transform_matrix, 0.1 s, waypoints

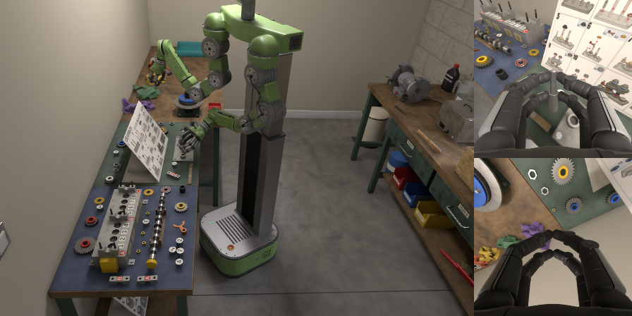R 280 -570 1116, 17 -33 -93, 88 47 0, 0, tips 18 -7 146, 18 6 146, -18 6 146, -18 -7 146. L 332 -113 934, 86 7 -50, 9 -100 1, 5, tips 19 11 145, 18 -10 146, -18 -12 146, -18 15 146. Base. Camera 991 1359 2023, -46 -67 -58, -84 54 5
right matrix: -0.433 0.884 0.175 0.280 0.820 0.467 -0.332 -0.570 -0.376 -0.001 -0.927 1.116; gripper: 0.000; thumb: 0.018 -0.007 0.146; index: 0.018 0.006 0.146; middle: -0.018 0.006 0.146; ring: -0.018 -0.007 0.146
left matrix: 0.499 0.090 0.862 0.332 0.051 -0.996 0.075 -0.113 0.865 0.006 -0.502 0.934; gripper: 0.005; thumb: 0.019 0.011 0.145; index: 0.018 -0.010 0.146; middle: -0.018 -0.012 0.146; ring: -0.018 0.015 0.146
base: 0.000 0.000 0.000

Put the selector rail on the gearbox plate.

right matrix: -0.433 0.884 0.175 0.281 0.820 0.467 -0.332 -0.571 -0.376 -0.001 -0.927 1.115; thumb: 0.018 -0.005 0.145; index: 0.018 0.002 0.144; middle: -0.018 0.003 0.144; ring: -0.018 -0.003 0.144
left matrix: 0.366 -0.033 0.930 0.325 -0.012 -0.999 -0.031 -0.126 0.931 0.000 -0.366 0.938; gripper: 0.000; thumb: 0.019 -0.014 0.131; index: 0.018 0.025 0.122; middle: -0.018 0.025 0.122; ring: -0.018 -0.023 0.123
base: -0.001 0.000 0.000
